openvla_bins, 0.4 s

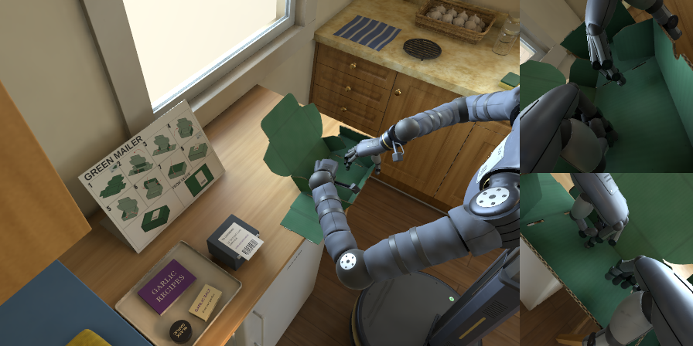R 362 -14 1360, 4 66 75, -96 -18 20, 85, tips 15 -4 124, 21 97 125, 4 96 125, -13 98 122, -27 94 107. L 246 24 1367, 9 42 90, -29 88 -38, 0, tips 21 -43 81, 19 -37 120, 6 -44 74, -10 -40 66, -23 -39 59. Base. Camera 1957, 0 -65 -76

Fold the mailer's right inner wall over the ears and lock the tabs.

117 132 144 123 142 116 225 128 128 128 128 128 128 128 128 128 128 128 128 128 128 128 128 126 125 128 128 128 0 128 128 128 126 122 130 128 128 128 128 128 128 128 128 128 128 128 128
